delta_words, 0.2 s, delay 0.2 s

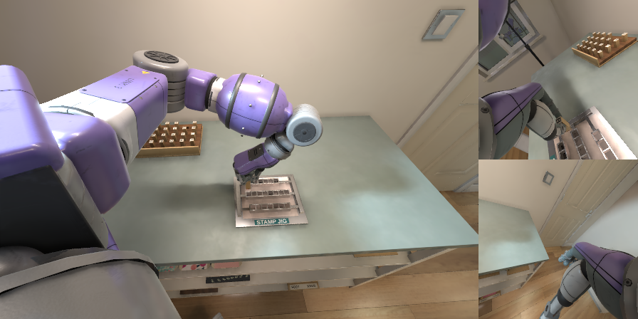R 435 209 -23, 0 100 0, 72 0 69, 96, tips 15 -12 123, 21 106 124, 4 106 125, -13 107 122. L 24 426 315, 0 100 0, 100 0 8, 2, tips 15 -34 124, 16 -59 125, 7 -44 63, -10 -42 56. Base. Head 46 47. Camera 526, 0 74 68, 100 0 0

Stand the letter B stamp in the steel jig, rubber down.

L right 3 down 12 tipleft 1 close 2t501491498i502508497m500500500r500500500 B500500500 E500500
